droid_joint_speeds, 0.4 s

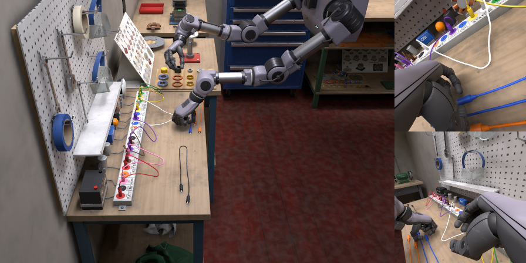R joints 50 -3 58 53 -75 -12, 692 -39 178, -18 68 -71, 87 44 21, 22, tips 15 28 124, 22 66 125, 5 66 125, -11 40 66, -27 38 59. L joints 42 -8 48 -14 -59 13, 689 199 4, -9 1 -100, -99 -10 9, 11, tips 15 -28 108, 22 -64 109, 5 -43 75, -11 -40 66, -27 -37 60. Torso joints 523. Base. Camera 853 1713 1000, -12 -82 -56, -99 14 0

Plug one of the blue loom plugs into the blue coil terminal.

[0.00, 0.00, 0.01, 0.00, 0.00, 0.00, 0.77, 0.000, 0.000, 0.000, 0.000, 0.000, 0.000, 0.000, 0.000, 0.000, 0.000, 0.000, 0.000, 0.000, 0.000, 0.000, 0.00, 0.00, -0.05, 0.00, 0.04, 0.01, 0.90, 0.000, -0.003, 0.000, 0.000, 0.000, 0.000, 0.000, 0.000, 0.000, 0.000, 0.000, 0.000, 0.000, 0.000, 0.000, 0.000, 0.000, 0.000, 0.000]
